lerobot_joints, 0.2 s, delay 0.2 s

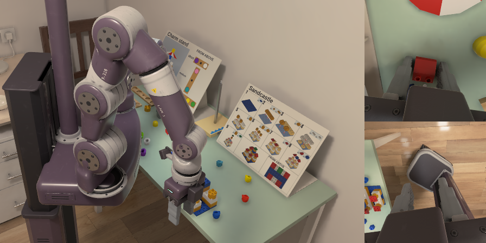R joints 24 3 3 143 0 31 23, 267 -281 321, -1 0 -100, -72 -69 1, 42. L joints 68 66 41 35 0 37 -129, 237 637 14, 0 1 -100, -87 -49 0, 42. Torso joints 804. Base. Camera 189 -956 1057, 7 83 -56, 100 -4 7
{"right_j1.pos": 24.1, "right_j2.pos": 3.2, "right_j3.pos": 3.2, "right_j4.pos": 142.9, "right_j5.pos": -0.5, "right_j6.pos": 31.2, "right_j7.pos": 22.5, "right_grip.pos": 44, "left_j1.pos": 68.4, "left_j2.pos": 66.1, "left_j3.pos": 41.0, "left_j4.pos": 35.2, "left_j5.pos": -0.3, "left_j6.pos": 37.1, "left_j7.pos": -129.0, "left_grip.pos": 44, "t1.pos": 804.0, "forward.pos": 0.0, "left.pos": 0.0, "turn_left.pos": 0.0}

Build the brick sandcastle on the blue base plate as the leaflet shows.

{"right_j1.pos": 24.1, "right_j2.pos": 3.1, "right_j3.pos": 3.2, "right_j4.pos": 142.9, "right_j5.pos": -0.5, "right_j6.pos": 31.2, "right_j7.pos": 22.6, "right_grip.pos": 44, "left_j1.pos": 68.4, "left_j2.pos": 66.0, "left_j3.pos": 41.0, "left_j4.pos": 35.3, "left_j5.pos": -0.3, "left_j6.pos": 37.2, "left_j7.pos": -129.0, "left_grip.pos": 0, "t1.pos": 804.0, "forward.pos": 0.0, "left.pos": 0.0, "turn_left.pos": 0.0}
